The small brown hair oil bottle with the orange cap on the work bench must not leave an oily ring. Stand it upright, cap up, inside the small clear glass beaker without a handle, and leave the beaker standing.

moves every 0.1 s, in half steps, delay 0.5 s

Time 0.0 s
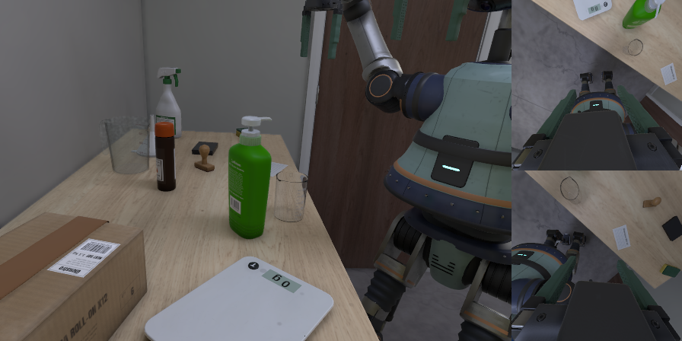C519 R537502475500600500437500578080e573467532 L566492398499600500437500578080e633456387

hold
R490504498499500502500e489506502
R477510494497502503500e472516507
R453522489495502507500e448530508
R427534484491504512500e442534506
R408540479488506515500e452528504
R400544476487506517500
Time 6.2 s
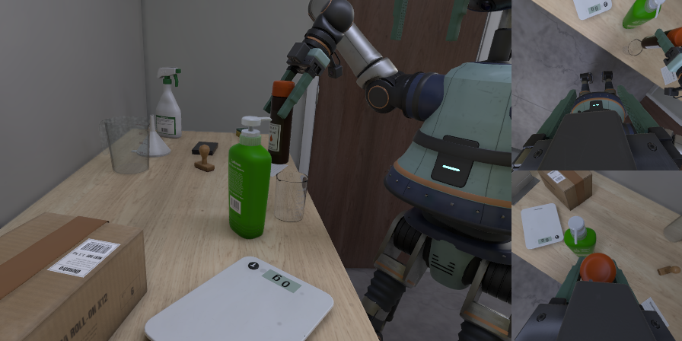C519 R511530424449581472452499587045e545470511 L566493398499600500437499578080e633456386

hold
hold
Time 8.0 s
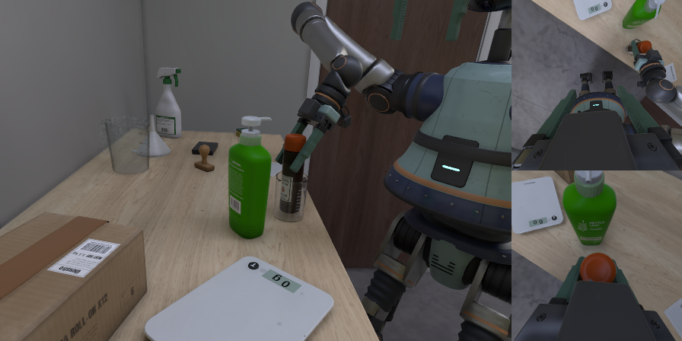C519 R517558420449582472451500587045e533479501 L566492398499600500437500578080e633456386

hold
hold
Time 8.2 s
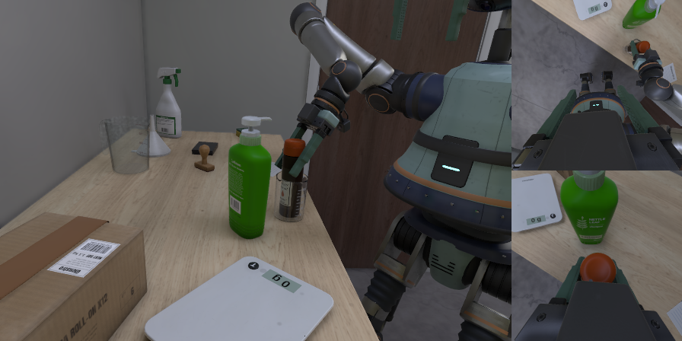C519 R517560420449582472451500587045e532480500 L566492398499600500437500578080e633456386

hold
R502498501500500500524
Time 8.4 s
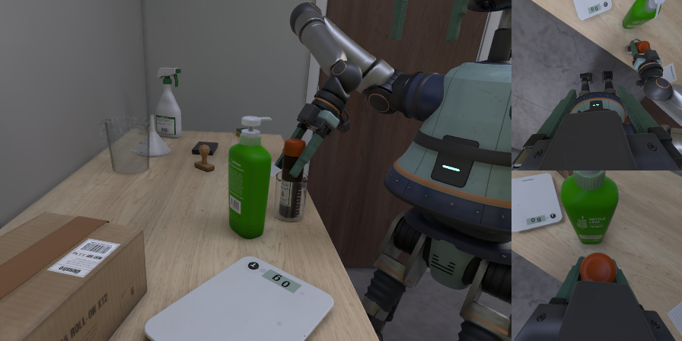C519 R517560420449582472451500587045e532480500 L566492398499600500437500578080e633456386

R506488502
R512472507
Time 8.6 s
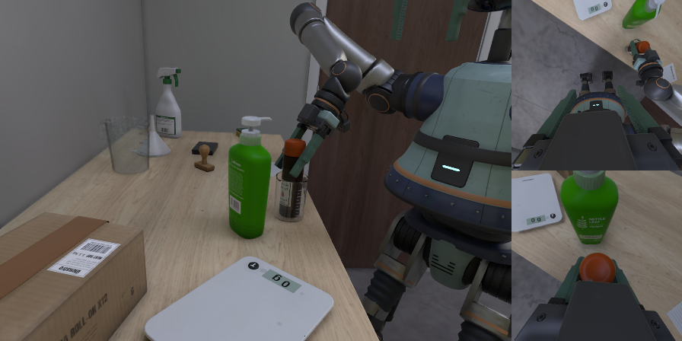C519 R517560421449581472451500587052e532480500 L566493398499600500437500578080e633456386

R523448513
R532428518
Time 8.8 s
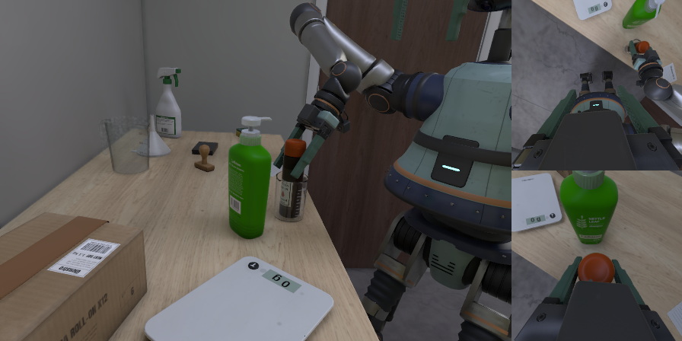C519 R517560421449581472451500587056e532480500 L566493398499600500437500578080e633456386

R535420521
R535422519e529486538
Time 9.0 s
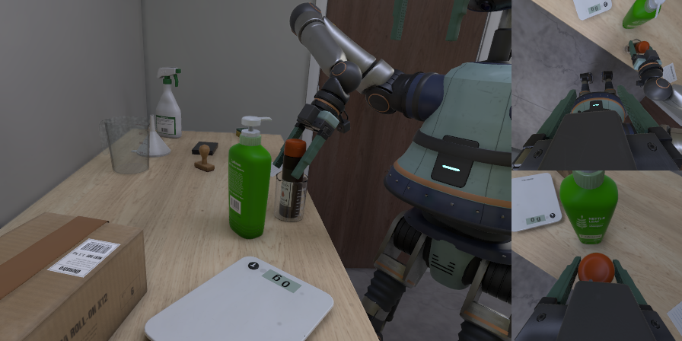C519 R517560421449582472451500587065e532480500 L566493398499600500437500578080e633456386

R527442514
R516462510
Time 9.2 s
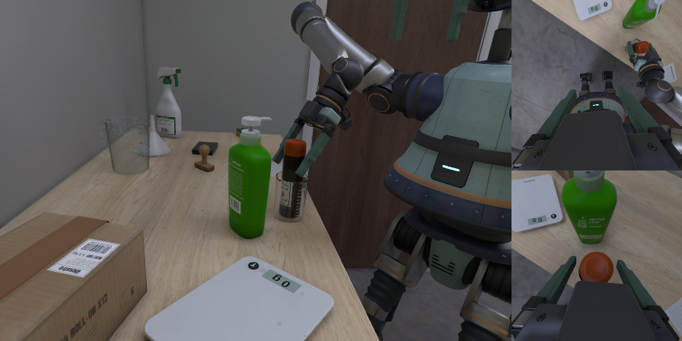C519 R518558421449582472451500587080e533479501 L566493398499600500437500578080e633456386

R507482505
hold
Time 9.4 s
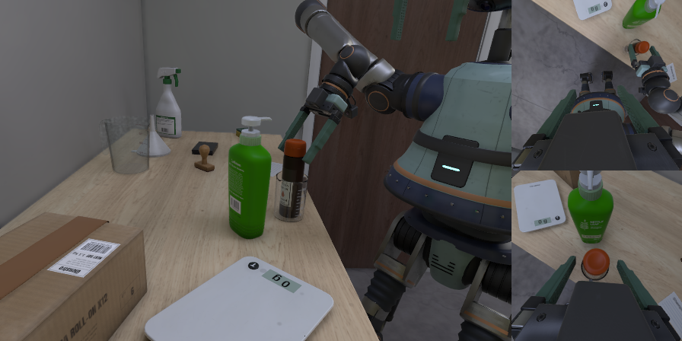C519 R522550423449581472451500587080e537476506 L566493398499600500437500578080e633456386

hold
hold
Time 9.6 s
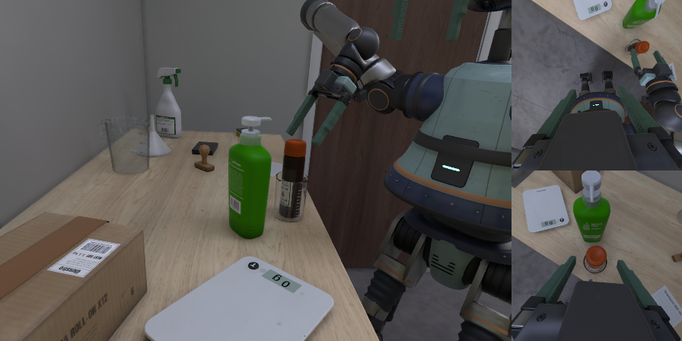C519 R526541425449581472451500587080e540474510 L566492398499600500437500578080e633456386

hold
hold
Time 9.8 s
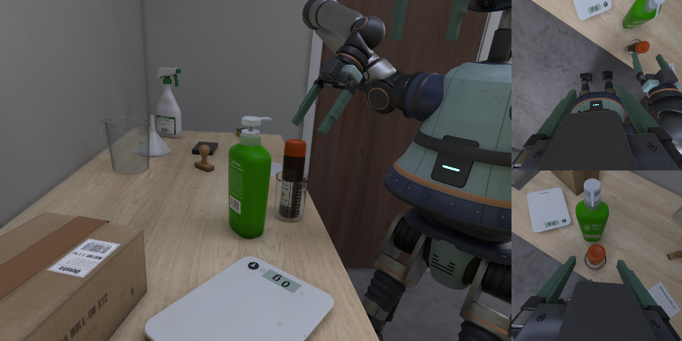C519 R528537427449582472451500587080e542474512 L566492398499600500437500578080e633456386

hold
hold
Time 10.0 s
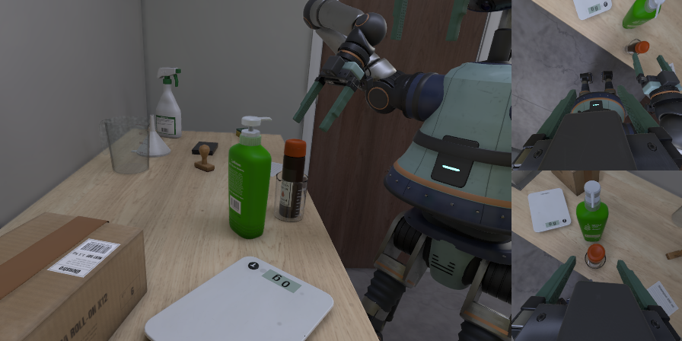C519 R528536427450582472451500587080e542474512 L566492398499600500437500578080e633456386

hold
hold
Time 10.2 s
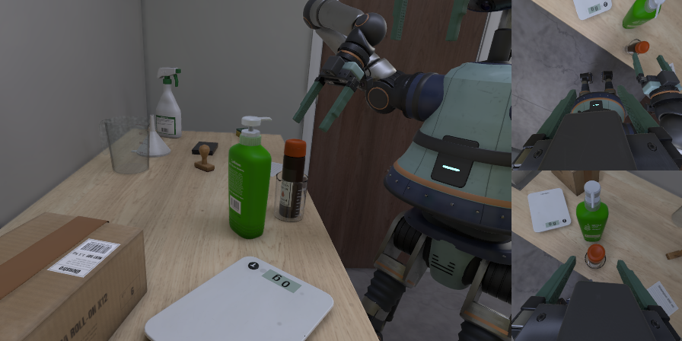C519 R528536427450582472451500587080e542474512 L566493398499600500437500578080e633456387

hold
hold
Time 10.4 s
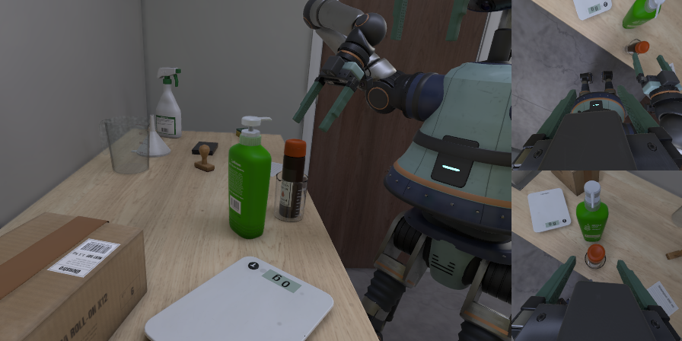C519 R528536427450582472451500587080e542474512 L566492398499600500437500578080e633456387

hold
hold
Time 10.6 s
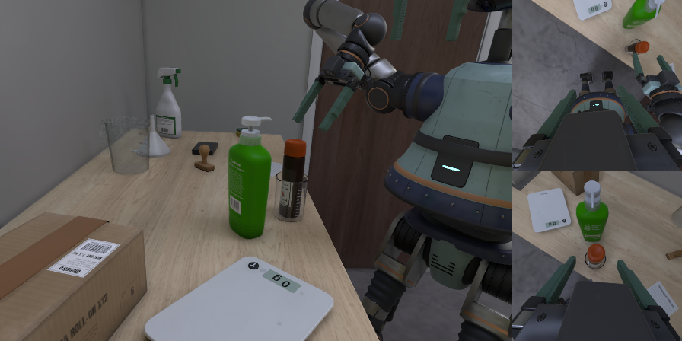C519 R528536427450582472451500587080e542474512 L566492398499600500437500578080e633456387

done
